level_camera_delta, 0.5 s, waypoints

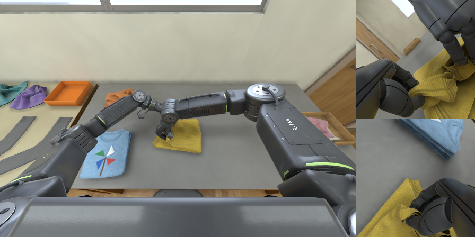R -50 544 269, 38 92 -5, -91 39 12, 1, tips 14 34 103, 18 49 105, 3 48 104, -11 44 103, -23 45 92. L -38 543 390, 39 92 -3, -92 39 8, 1, tips 14 -36 102, 18 -51 106, 3 -50 105, -11 -44 102, -23 -46 92. Base. Head 0 54. Camera 1384, 0 82 58, 100 0 0

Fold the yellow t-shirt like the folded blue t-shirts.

R496511500500501498499t501514494i499490496m501497499r500500500l500500500 L495511500500500497499t500490496i499511496m501504498r500500500l500500500 B500500500
